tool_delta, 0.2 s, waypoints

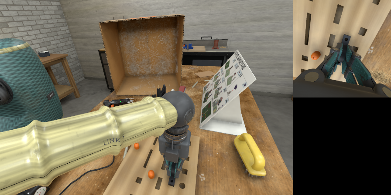R 53 430 274, 0 100 0, 94 0 -33, 11. Base. Camera 479, -4 51 86, 100 8 0

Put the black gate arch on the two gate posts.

R499501489500500500496
